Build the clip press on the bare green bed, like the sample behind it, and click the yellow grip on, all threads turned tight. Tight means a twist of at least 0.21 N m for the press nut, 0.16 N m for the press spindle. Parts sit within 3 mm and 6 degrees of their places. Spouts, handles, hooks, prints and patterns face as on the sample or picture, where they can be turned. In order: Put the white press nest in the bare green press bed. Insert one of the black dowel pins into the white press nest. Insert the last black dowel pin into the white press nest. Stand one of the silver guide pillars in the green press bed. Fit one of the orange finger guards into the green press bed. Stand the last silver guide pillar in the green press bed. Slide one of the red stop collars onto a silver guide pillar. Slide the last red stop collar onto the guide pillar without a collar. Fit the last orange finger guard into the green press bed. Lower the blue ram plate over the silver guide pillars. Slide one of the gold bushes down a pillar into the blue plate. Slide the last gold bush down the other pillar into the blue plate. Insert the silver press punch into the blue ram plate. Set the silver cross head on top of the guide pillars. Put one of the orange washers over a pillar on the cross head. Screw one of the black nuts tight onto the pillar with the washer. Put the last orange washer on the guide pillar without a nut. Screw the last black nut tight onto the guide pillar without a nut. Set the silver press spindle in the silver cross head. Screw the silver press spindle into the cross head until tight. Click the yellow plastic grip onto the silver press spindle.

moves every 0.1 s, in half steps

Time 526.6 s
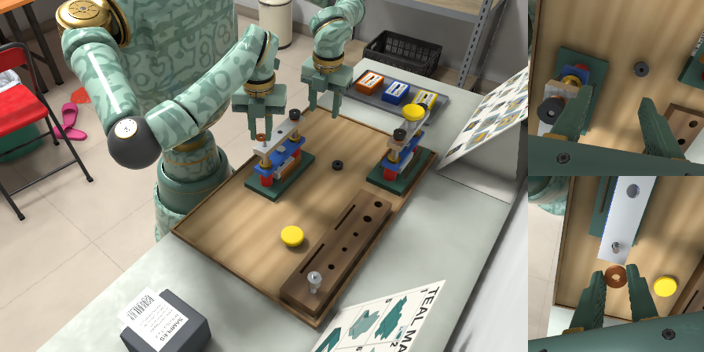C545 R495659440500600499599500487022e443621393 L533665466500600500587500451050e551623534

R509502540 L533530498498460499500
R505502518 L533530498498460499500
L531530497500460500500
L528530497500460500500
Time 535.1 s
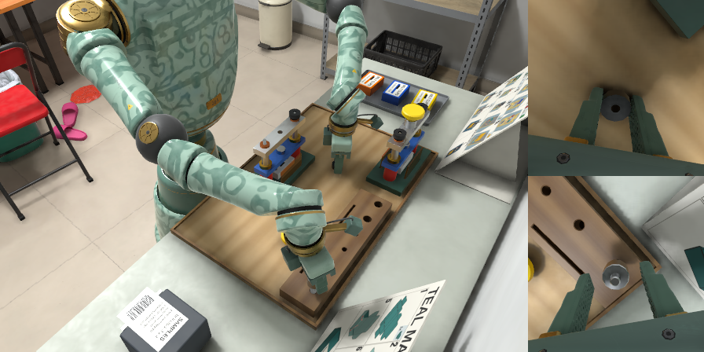C545 R520687363516599506539500408049e451626400 L544704459500600500488500401028e548623526

R500514500 L499472502500500500490
L494450498500498500500
L483428496500494500500
L469418492500494500500
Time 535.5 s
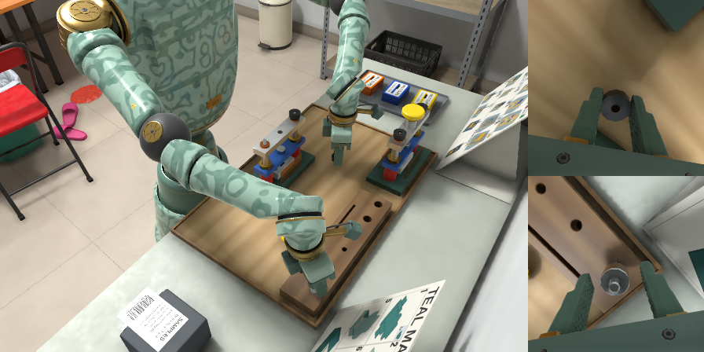C545 R520689363516599507539500408049e452626401 L543696458500600500489500401028e550617527

L457414486502494501500
L443418481502492501500
L435424478500492500500
L427430476500494500500
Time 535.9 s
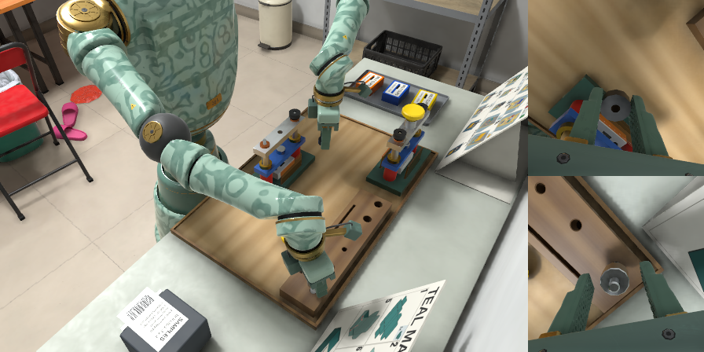C545 R520689363516599506539500408049e452626401 L533679455500600500495500400028e549606522

L426436474502494501500
L421440474502492501500
L418446472500492500500
L418452472500492500500
